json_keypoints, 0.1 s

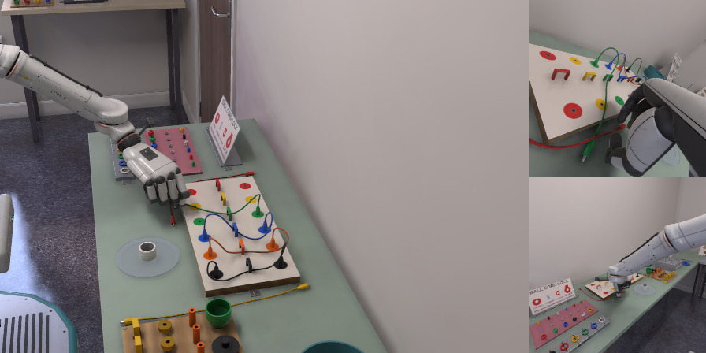R 622 -126 25, 13 -18 -98, 57 -79 22, 10, tips 24 44 155, 25 90 157, 9 61 105, -14 57 94, -30 56 85. Base. Camera 448 -1514 1002, 26 81 -53, 96 -28 4
{"arm": {"points": [607.3, -104.5, 141.8, 613.8, -113.9, 21.4, 631.2, -138.0, 28.1], "thumb": [24.1, 43.8, 154.6], "index": [24.9, 89.6, 156.6], "middle": [9.0, 61.5, 105.2], "ring": [-14.1, 56.9, 93.8], "little": [-30.1, 55.6, 84.5]}, "base": [0.0, 0.0, 0.000]}

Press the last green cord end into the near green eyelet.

{"arm": {"points": [609.2, -102.8, 130.9, 615.9, -112.9, 10.5, 633.0, -136.8, 17.3], "thumb": [24.1, 43.6, 154.6], "index": [24.1, 89.1, 156.5], "middle": [8.9, 61.5, 105.3], "ring": [-14.2, 56.9, 93.9], "little": [-30.4, 55.6, 84.7]}, "base": [0.1, 0.0, 0.000]}
